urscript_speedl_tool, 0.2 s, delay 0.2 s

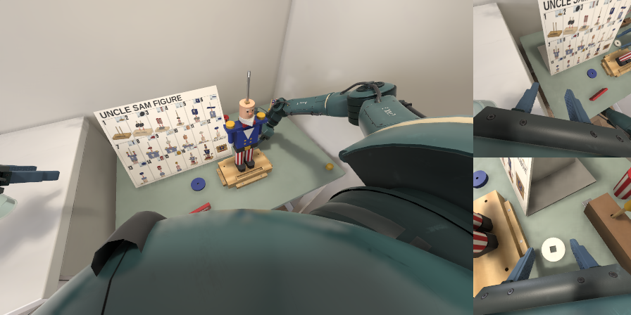R 68 544 533, -56 83 -8, -16 -1 99, 69. L -432 291 187, 11 83 55, 98 1 -21, 52. Base. Head -29 52. Camera 573, 0 78 62, 100 0 0

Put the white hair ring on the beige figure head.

speedl(in_tool([-0.006, 0.000, 0.016, 0.00, 0.00, 0.00]), a=5) # right
rq_move(95) # right
speedl(in_tool([0.000, 0.000, 0.000, 0.00, 0.00, 0.00]), a=5) # left
rq_move(135) # left
set_base([0.000, 0.000, 0.00])
set_head([0.00, 0.00])
